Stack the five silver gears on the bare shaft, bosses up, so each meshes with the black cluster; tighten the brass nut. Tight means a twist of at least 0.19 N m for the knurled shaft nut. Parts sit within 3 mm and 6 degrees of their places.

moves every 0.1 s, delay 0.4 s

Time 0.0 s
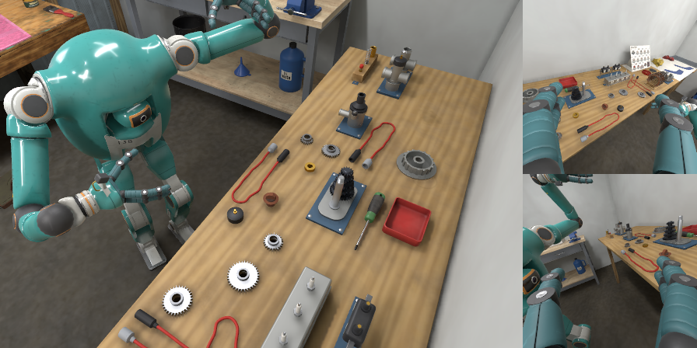C547 R429666403572507569567521429126t500425646i512574647m488574647e337709394 L487602476534529410408489462126t500575645i512426647m488426647e506642558

hold
R500497500 L499497501
R500489500e495487497 L499490502e500491499
R499480501499500499500e492475497 L498481502499500499500e500484499
R499474501e493469498 L498474502e498477502
R500472500499500500500e496469499 L498473502499500499500e496475504
R500473500e497469501 L499474502e496476505
R499478501e496472505 L500479501e496480505
R500480501500500499500e496473506 L499480501e495480506
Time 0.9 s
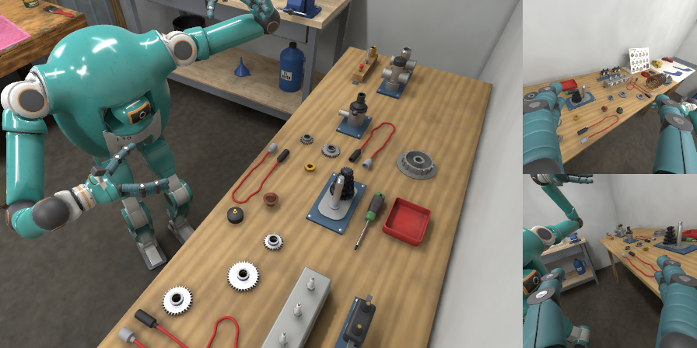C547 R429658403572507569567519428126t500425646i512574647m488574647e335700393 L486594477534527410408489462126t500575645i512426647m488426647e506635558

R500480500e497473507 L499480501e494480508
R500481500e498473508 L500480500e493480509
R500484500e498473509 L501483498e492482511
R500492499501500501500e498476512 L503491496501500501500e491486512
R501502498502500502500e499486511 L505500494502500502500e494493508
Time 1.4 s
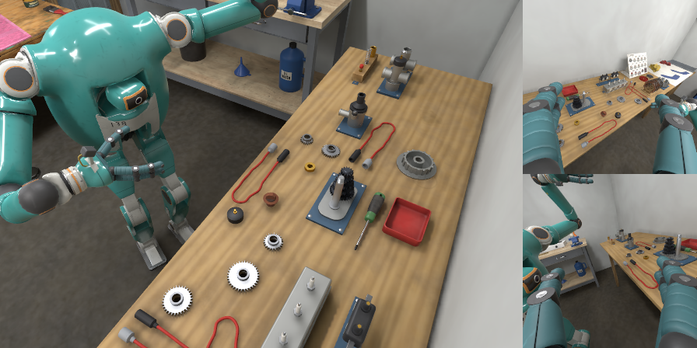C547 R429645403572506569567518428126t500425646i512574647m488574647e334684395 L486580478534526410408489462126t500575645i512426647m488426647e503622562

R502506498 L504504495
hold
hold
hold
R499497501500500500500 L499498502
